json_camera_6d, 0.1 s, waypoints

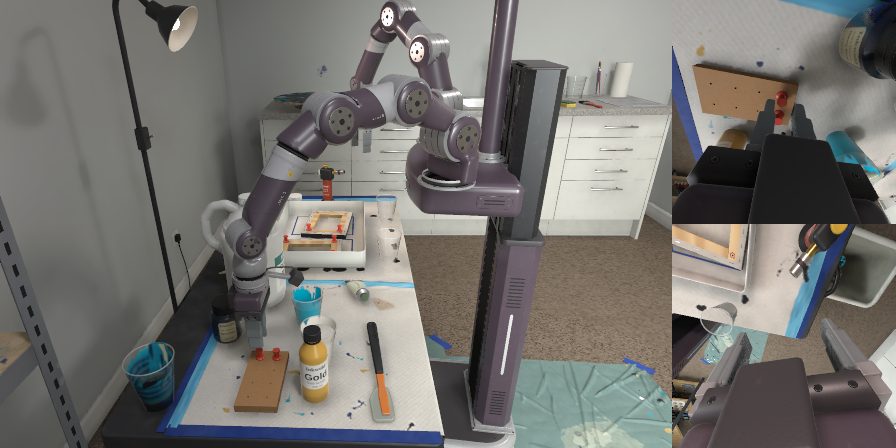R 91 -291 1660, 1 91 41, -38 -38 84, 94. L -161 231 916, 2 91 41, 5 -41 91, 25. Base. Camera 648, -2 -91 -41
{"right": {"position": [0.091, -0.291, 1.660], "rotation": [-0.925, 0.169, -0.341, -0.380, -0.377, 0.845], "gripper": 0.094}, "left": {"position": [-0.161, 0.231, 0.916], "rotation": [-0.999, 0.003, 0.054, 0.048, -0.411, 0.910], "gripper": 0.025}, "base": [0.000, 0.000, 0.000]}

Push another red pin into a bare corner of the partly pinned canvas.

{"right": {"position": [0.092, -0.291, 1.661], "rotation": [-0.928, 0.164, -0.335, -0.373, -0.374, 0.849], "gripper": 0.094}, "left": {"position": [-0.163, 0.238, 0.917], "rotation": [-0.999, -0.005, 0.051, 0.048, -0.403, 0.914], "gripper": 0.025}, "base": [0.000, 0.000, 0.000]}
